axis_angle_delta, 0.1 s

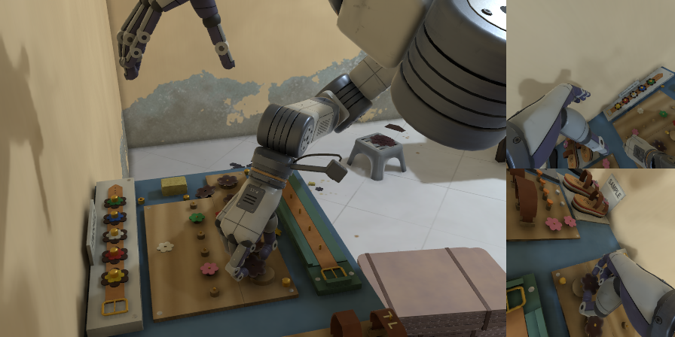R 526 33 20, 0 -5 -100, 71 70 -3, 22, tips 17 21 107, 17 73 108, 6 45 63, -10 43 56, -22 42 51. L 611 28 355, 0 0 -100, -100 0 0, 96, tips 15 12 123, 21 -106 124, 4 -106 125, -13 -107 122, -28 -104 102. Base. Camera 608 659 546, -12 -87 -48, -99 14 -1

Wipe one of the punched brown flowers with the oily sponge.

right position: -1.1 0.0 -0.6; gripper: 0.8; thumb: 0.0 0.4 -0.1; index: 0.0 -0.4 -0.1; middle: 0.0 0.0 0.0; ring: 0.0 -0.1 0.0; little: 0.1 0.0 0.0
left position: 0.0 0.0 0.0
base: 0.0 0.0 0.0
